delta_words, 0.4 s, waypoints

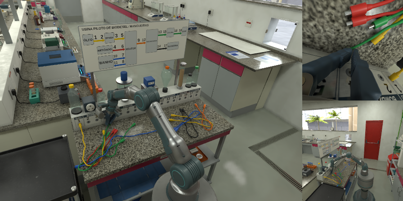R -281 934 1089, -26 97 -3, -77 -22 -60, 4. Base. Camera 962, 2 55 83, 100 -4 0

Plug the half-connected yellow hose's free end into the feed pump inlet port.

R right 2 down 16 near 5 tipnear 3 open 63 B500500500
